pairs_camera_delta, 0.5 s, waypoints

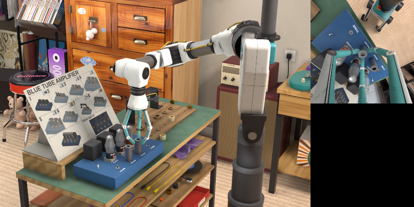R -71 149 2021, -2 93 36, -10 36 -93, 22, tips 0 -16 197, 17 10 198, -13 8 199. Base. Camera 992, 1 -93 -37

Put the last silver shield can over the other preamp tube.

position x=+0 y=-2 z=-1 rotation rx=+0.0 ry=+0.0 rz=+0.0 grip=+9 thumb thumb_x=+0 thumb_y=-7 thumb_z=+1 index index_x=+5 index_y=+3 index_z=+0 middle middle_x=-7 middle_y=+4 middle_z=+0
